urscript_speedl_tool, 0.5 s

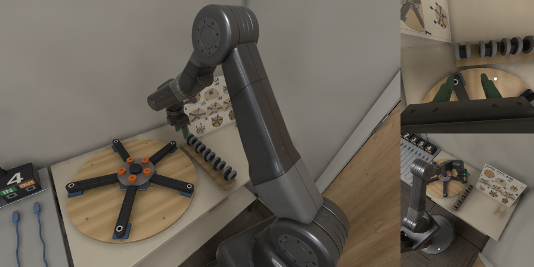R -43 517 676, 19 97 15, 63 0 -78, 56. Base. Camera 641, 5 61 79, 100 -9 0

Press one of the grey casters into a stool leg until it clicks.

speedl(in_tool([0.099, -0.014, 0.072, 0.00, 0.03, 0.00]), a=5)
rq_move(125)
set_base([0.000, 0.000, 0.000])
